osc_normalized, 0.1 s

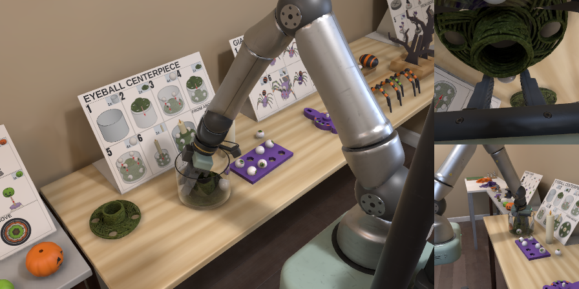R 510 159 44, 22 37 -90, -86 52 0, 35. Base. Camera -196 608 788, 63 -50 -60, -64 -76 -4

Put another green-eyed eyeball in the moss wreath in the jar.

[-0.026, -0.034, 0.107, 0.000, 0.000, 0.000, 0.36, 0.000, 0.000, 0.000]
